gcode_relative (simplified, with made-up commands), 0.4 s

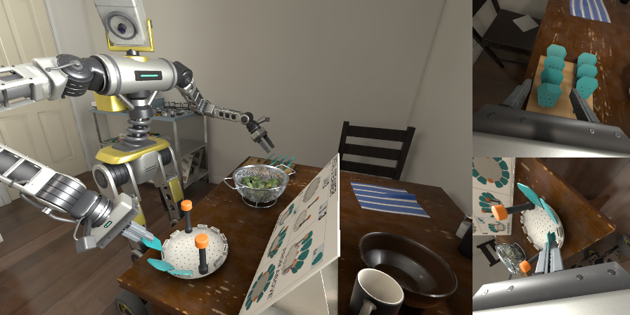R 395 -307 98, 37 52 -77, -45 -62 -64, 1. L 403 499 96, 68 7 -73, 10 -100 0, 76. Base. Camera 796 -573 484, -46 81 -37, 87 49 1

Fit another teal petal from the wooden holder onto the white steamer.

T1 G91 G1 X0.7 Y1.2 Z-16.3 A0.2 B-0.7 C0.0 S0.4
T2 G91 G1 X8.1 Y-0.4 Z-33.9
